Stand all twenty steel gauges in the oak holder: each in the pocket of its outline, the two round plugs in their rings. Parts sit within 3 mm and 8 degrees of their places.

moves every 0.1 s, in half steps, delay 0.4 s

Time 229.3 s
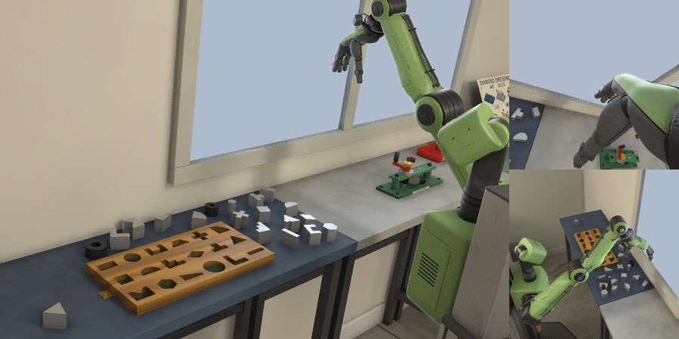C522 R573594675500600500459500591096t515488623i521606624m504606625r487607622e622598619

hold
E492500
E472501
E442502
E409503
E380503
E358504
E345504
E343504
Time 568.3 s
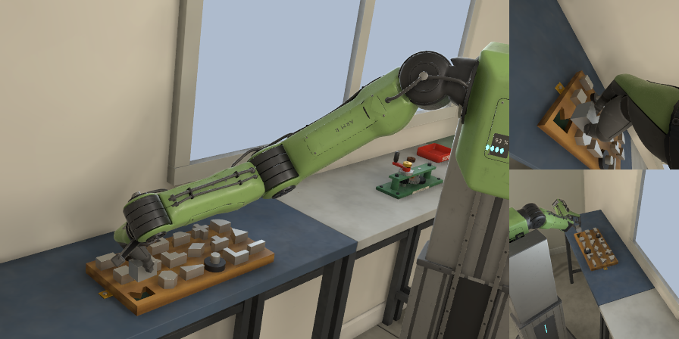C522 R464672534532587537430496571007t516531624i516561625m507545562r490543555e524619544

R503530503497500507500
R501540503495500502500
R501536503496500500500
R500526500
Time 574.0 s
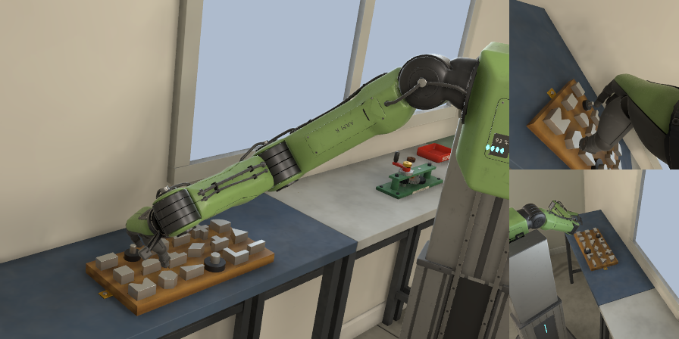C522 R468665535513589544422483559041t515508624i515586625m507544574r490540566e527620557

R520480500497488512500
R511490500500494504500
hold
R501500498500500500500
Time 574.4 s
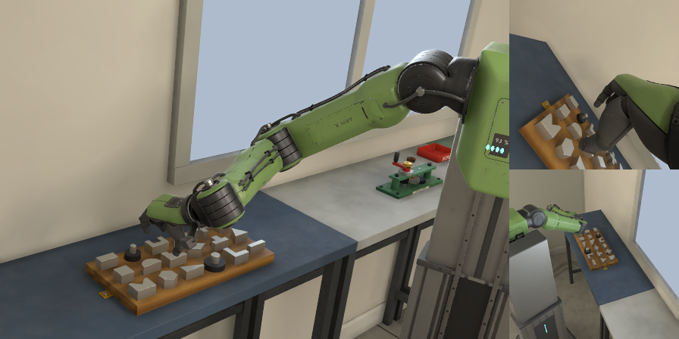C522 R474657535486589543415467542041t515508624i515586625m507544574r490540566e527612574

hold
hold
hold
hold
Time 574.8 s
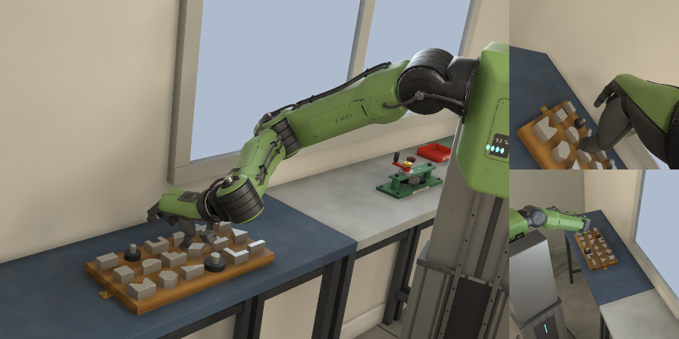C522 R475655535481589542415464538041t515508624i515586625m507544574r490540566e527610576

hold
hold
R500500500
hold
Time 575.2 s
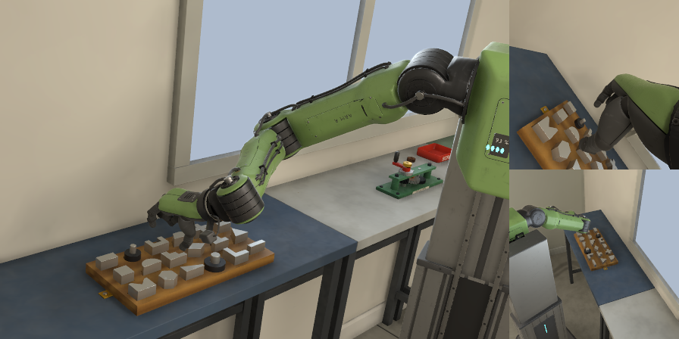C522 R475655535481589541415464538041t515508624i515586625m507544574r490540566e527611576

hold
hold
hold
hold
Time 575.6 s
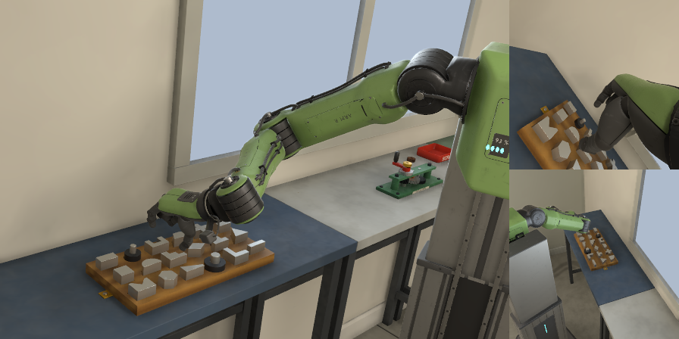C522 R475655535481589541415464538041t515508624i515586625m507544574r490540566e527611576

done
